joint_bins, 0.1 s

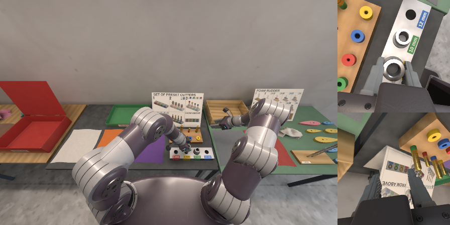R joints 36 46 15 88 63 46 45, 515 -341 158, 44 48 -76, -74 67 -1, 50. L joints -39 16 54 86 87 17 -124, 354 -130 124, 10 -46 -88, -98 -19 -1, 35. Torso joints 782. Base. Head 0 48. Camera 22 -3 836, 67 0 -74, 0 -100 0

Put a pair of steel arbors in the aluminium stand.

128 128 128 128 128 128 128 134 128 128 129 127 128 128 128 67 128 128 128 128 128 128
